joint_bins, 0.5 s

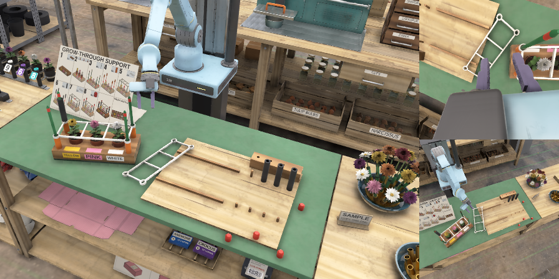R joints -4 32 4 104 61 16 -88, 662 128 253, 56 33 -76, 51 -86 0, 38. Torso joints 571. Base. Camera 1702 762 1064, -73 -27 -63, -39 92 5

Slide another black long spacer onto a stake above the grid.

125 145 174 125 148 113 86 133 128 128 128 128
